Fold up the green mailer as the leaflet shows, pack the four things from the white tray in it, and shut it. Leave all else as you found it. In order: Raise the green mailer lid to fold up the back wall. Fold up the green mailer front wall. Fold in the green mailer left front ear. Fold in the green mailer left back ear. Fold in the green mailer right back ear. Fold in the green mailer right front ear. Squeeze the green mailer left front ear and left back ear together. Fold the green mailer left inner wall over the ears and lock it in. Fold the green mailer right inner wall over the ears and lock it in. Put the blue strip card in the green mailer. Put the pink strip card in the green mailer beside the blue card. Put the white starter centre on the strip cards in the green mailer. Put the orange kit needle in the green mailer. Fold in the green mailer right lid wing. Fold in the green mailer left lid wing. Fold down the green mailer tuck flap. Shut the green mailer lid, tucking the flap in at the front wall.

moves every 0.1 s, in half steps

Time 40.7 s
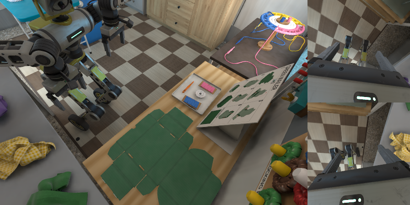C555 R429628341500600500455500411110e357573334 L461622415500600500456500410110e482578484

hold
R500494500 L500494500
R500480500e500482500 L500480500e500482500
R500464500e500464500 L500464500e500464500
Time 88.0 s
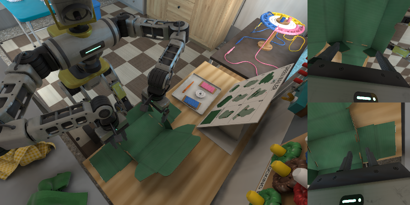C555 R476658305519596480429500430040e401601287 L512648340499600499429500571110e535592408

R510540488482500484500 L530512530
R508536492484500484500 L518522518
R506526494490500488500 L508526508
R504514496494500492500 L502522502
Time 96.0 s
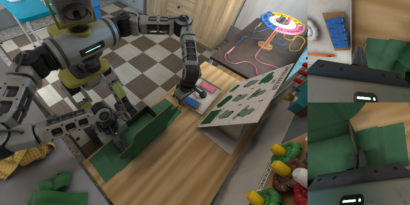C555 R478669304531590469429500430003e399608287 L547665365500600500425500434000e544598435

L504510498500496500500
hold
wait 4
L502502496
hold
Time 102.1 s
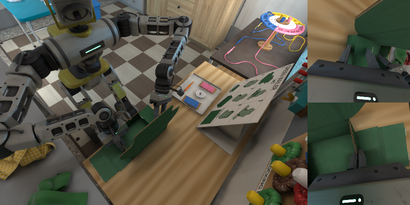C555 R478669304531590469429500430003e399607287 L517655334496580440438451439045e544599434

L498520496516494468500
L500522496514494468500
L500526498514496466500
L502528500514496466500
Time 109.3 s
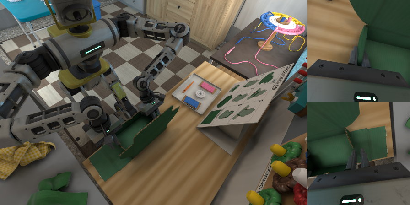C555 R470653300520596480429500429013e391600287 L519667337543579456429500430010e538597412

R450510422514500514500e452496504
R448510420514500514500
R452514422514500514500
R460522428514498514500
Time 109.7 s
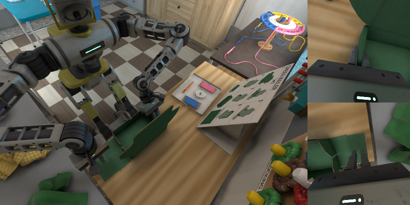C555 R460655285511599489429500429013e382601288 L519667337543579456429500430010e538597412

R474538442512496514500
R488552456510494512500
R496544472506494510500
R500528484504496506500
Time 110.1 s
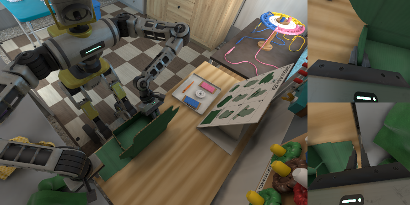C555 R455664273501600499432500427013e384604287 L519667337543579456429500430009e538597412

R502516492
hold
hold
hold
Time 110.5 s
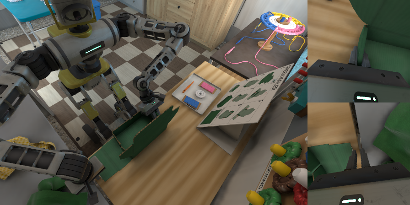C555 R455666272500600500433500426013e385604287 L519667337543579456429500430009e538597412

R500514504500502500487 L504520496494498496505
R498526510
R500526508
R504518504
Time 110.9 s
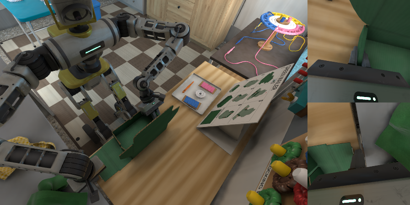C555 R454670274500600500432500427000e384605287 L519667337543579456429500430009e538597413

R506510506
R508504506
R510502506498500498500
R510502506496500496500
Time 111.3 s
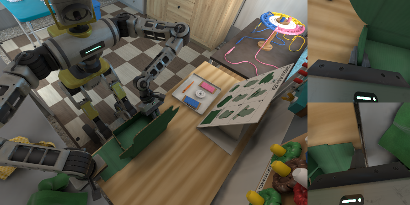C555 R456670275501600498432499427000e385606287 L519667337543579456429500430009e538597412

R508498506490500488500
R508496506486500480500
R508492506484500474500
R510492508484498470500
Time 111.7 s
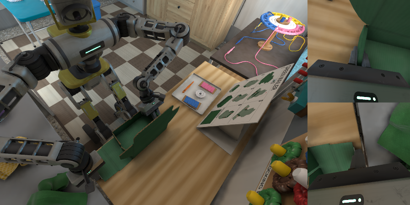C555 R456669275513598487431500428000e378606288 L519667337543579456429500430009e538597413

R510492508492498466500
R512492510504500464500
R512492512514500464500
R512492512522500466500
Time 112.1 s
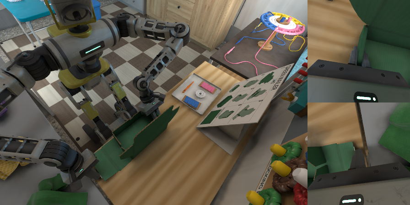C555 R457667275539591488432520429000e366607292 L519667337543579456429500430009e538597413

R512492512526502470500
R514492514528502472500
R518490518528502472500
R522490522528502474500
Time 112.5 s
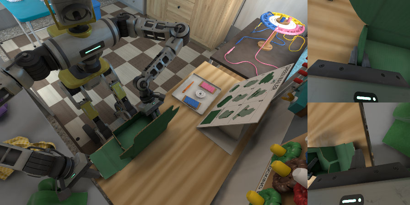C555 R458664277558582502437547438000e359608295 L519667337544579456429500430009e538597413

R528490530528502474500
R530488530526504474500
R526500526518504480500
R522516524512504490500e508502496
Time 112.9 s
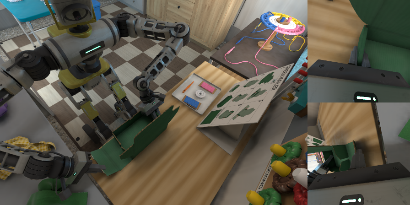C555 R463663282570570512444564448000e357609296 L519667337543579456429500430009e538597413

R520526522508500496500e512504494
R524532524e516508492
R524526526504498500500e516508492
R524514530504498504500e520502490
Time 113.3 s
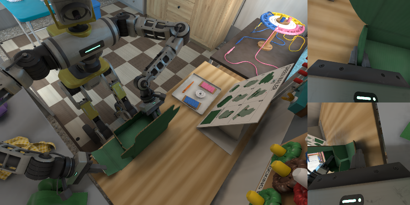C555 R463663282571569512445565448000e358609296 L520667338544578456429500430010e539597413

R532496538504496504500
R538478544504494502500
R540468546504494502500
R536466542504496502500
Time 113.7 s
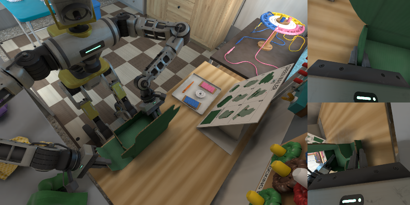C555 R468657286568573511443561445008e360608294 L520667338544578456429500429010e539597414

R530472536
R524484528506498498500
R518494522
hold
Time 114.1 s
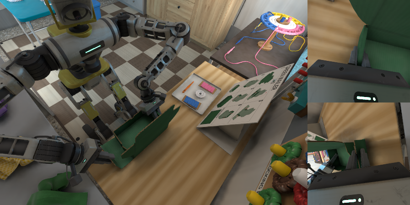C555 R471653289567574510443560444014e363606293 L520667338544578456429500430010e539596413

R512502516
hold
hold
hold
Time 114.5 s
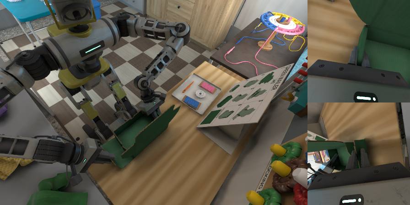C555 R471653289567573510443560444014e363606293 L520667338544578456429500430010e539596413

R506510508
R498514500
R488522488510498496500
R480530478
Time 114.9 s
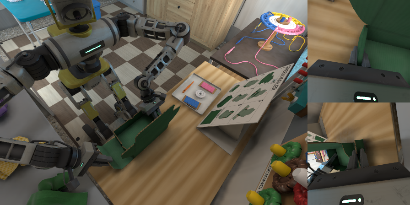C555 R469655287568572512444562445010e361607294 L520667338544578456429500430010e539596413

R482538478
R490544488502500500500
R504546500498498504500
R512548510494498508500
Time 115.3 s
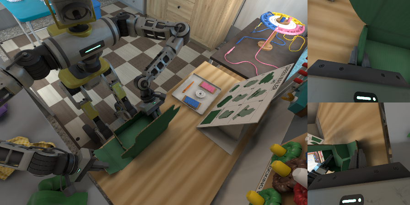C555 R465661283568572511444561444003e360608295 L520667338544578456429500429010e539597413

R518552516494498512500
R516548518494498514500
R514532518500496506500
R516518518510496496500
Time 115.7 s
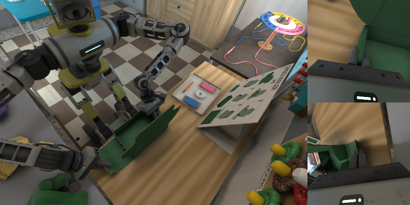C555 R467663285566574508442558443003e362609293 L520667338544578456429500429010e539597413

R522502524516496492500
R528484532514496492500
R534468538
R538456542508494496500
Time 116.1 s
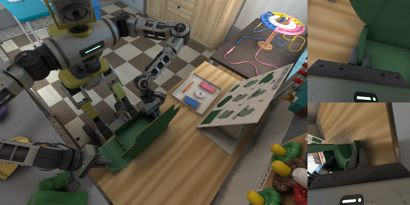C555 R469658286567573510443561445007e362608293 L520667338544578456429500429010e539597413

R534466540508496498500
R528482534508496496500
R524500530
R520512526
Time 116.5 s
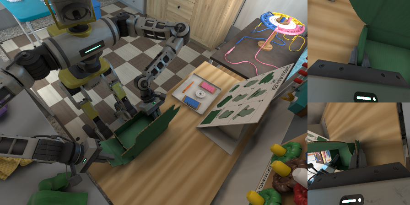C555 R472651289568573510443561445003e363607293 L520667338544578456429500429010e539597413

hold
hold
R512526518506496502500
hold
hold
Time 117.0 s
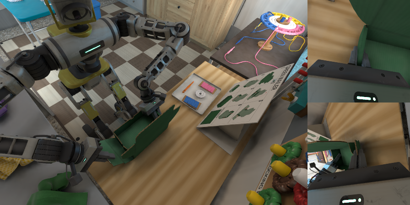C555 R472650289569572511444562445003e363607293 L520667338544578456429500429010e539597413

R518530522512496494540
R526532530520496486540e510510496
R536530534522496484536
R536504528518498482500
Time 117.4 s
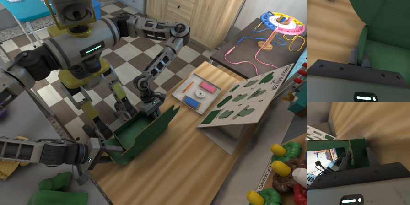C555 R477653294576562519452574452044e365608292 L520667338544578456429500429010e538597413

R540510540510498492500 L498520494496502496500
R548520548498496506500
R544532546488496520500 L496520492
R530546534482498528500
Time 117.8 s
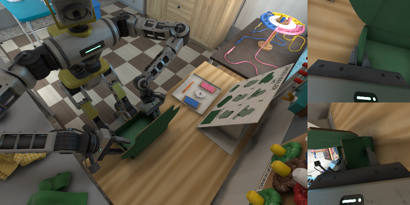C555 R484653301571568517447567448044e372607290 L520667338544578456429500429009e538597413

R520528514476500524500
R510516504474502524500
R506518502472504522500
R504520502468504518500e544484494
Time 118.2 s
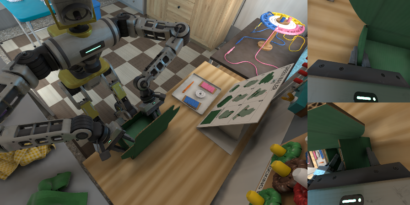C555 R486655303558582500436545438045e383604287 L520667338544578456429500429009e538597413

R502524502466504514500e542486496
R500528502464504512500e540492496
R498534500464504510500e546502500
R498540500462504506500
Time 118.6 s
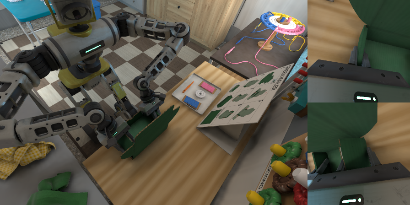C555 R485656302546586476429520433049e393599287 L520667337544578456429500430009e538596413

R496546502462500502500
R494550502464498500500
R490554502470496496500
R488556504480492494500
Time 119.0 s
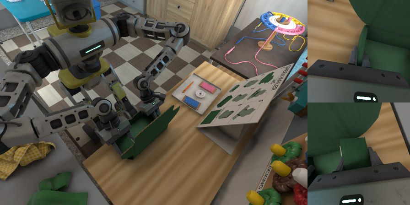C555 R484659299541579455426499433055e402600287 L520667337544578456429500430009e538597413

R492552508490492492500
hold
hold
R502536520
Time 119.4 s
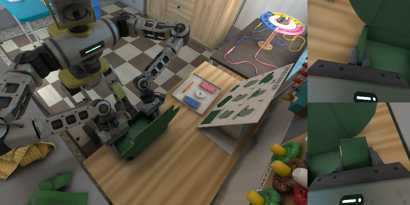C555 R483661298541577451426496432058e402601287 L520667337544578456429500430009e538597413

hold
R502534520504492494500
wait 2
R502534522
R500532522
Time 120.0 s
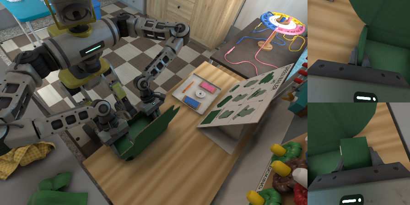C555 R483661298542577451427496432058e401601287 L520667337544578456429500430009e538597413

R498532522506496494500
R496532522
hold
R496530522
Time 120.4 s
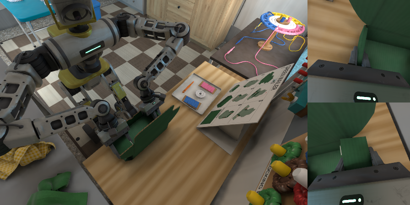C555 R482661298542577451426497432058e401601287 L520667337544578456429500430009e538597413

hold
hold
hold
hold
R500530522
hold
R500532522
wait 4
R500530522
hold
hold
hold
R500528522
hold
hold
hold
R500530522
hold
R500532522
hold
hold
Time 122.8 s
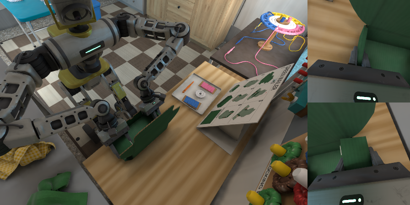C555 R482661298542577451426497433058e401602287 L520667337543578456428500430009e538597413

hold
hold
R500530522
hold
hold
hold
R500528522
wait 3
R498518518504494496517
R496502516
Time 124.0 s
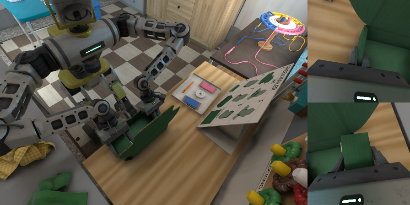C555 R481663301542578454428498431075e401602287 L520667337543578455428500431009e538597413

R494464494500498494500
R488440488504500500500
R484428490508500506500
R480424490512500508500
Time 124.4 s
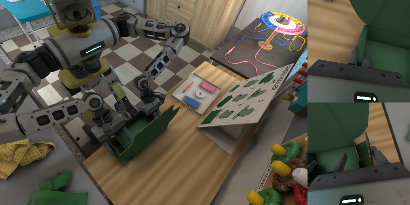C555 R478649299541581457428499431075e395596287 L520667337543578455428500430009e538597413

R476426486518500508500
R472434476522500506500
R464450464524500504500
R456470456524498502500e428498510
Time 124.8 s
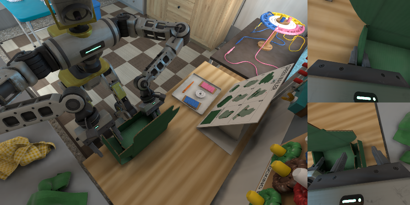C555 R471635294538588471428508431075e383592288 L520667337543578455428500431009e538597413

R454488450524498498500
R454502448522498496500
R466506460516498498500
R480504476510500500500
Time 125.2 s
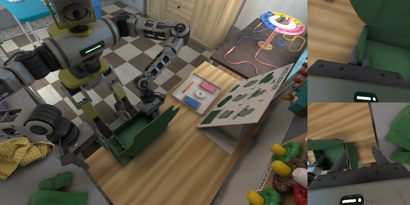C555 R462635284540590485429520432075e369595291 L520667337543578455428500431009e538596413

R490504488
hold
hold
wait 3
R502504496
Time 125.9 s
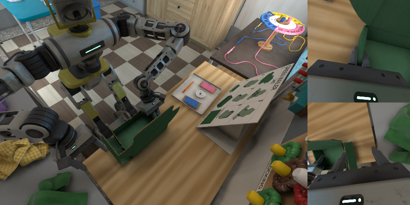C555 R461635284540591485429520432075e368595292 L520667337543578455428500431009e538596413

hold
hold
hold
R502516496506500494469
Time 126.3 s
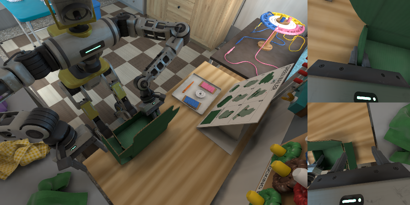C555 R461635283540591485429520432075e368595291 L520667337543578455428500431009e538596413

R502530494512500488500
R500544490518500482500
R504556488522502478500
R506568494524502474500
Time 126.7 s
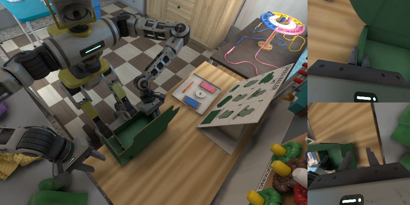C555 R462646282553585498433541437044e362600293 L520667337543578455428500431009e538596413

R508572502526500474500
R510568506524500476500
R514558510520500478500
R524536522514500484500
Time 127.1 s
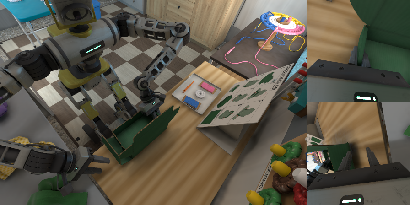C555 R464659284567573511442561446044e359606295 L520667337543578455428500431009e538596413

R534510530510500490500
R542486536512500488500
R542474538516500482500
R546478542518500482500e516502492
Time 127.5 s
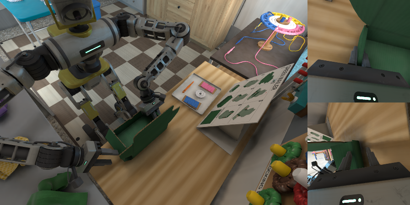C555 R473656292575563518450573453044e362607294 L520667337543578455428500431009e538596413

R546488542514500486500e526496488
R544494540502500498500e534494486
R538500536492498510500e546486482
R530504526484498518500
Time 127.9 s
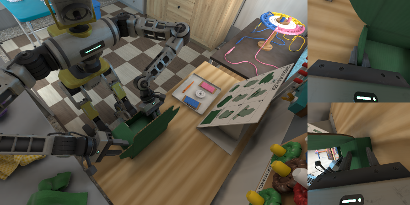C555 R482654301574564518450572452044e369606290 L520667337543578455428500430009e538596413

R518506514478500524500
R510510508474502526500
R506512504474502526500
R504512500472504522500
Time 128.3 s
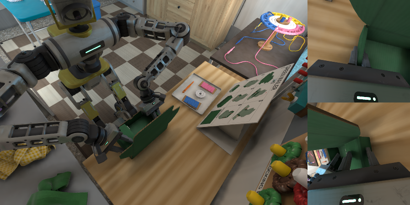C555 R484656303563578506439554442044e380600288 L520667337543578455428500430009e538596413

R502512498470506518500
R502516498468506516500
R500518500466506516500
R500518498466504514500
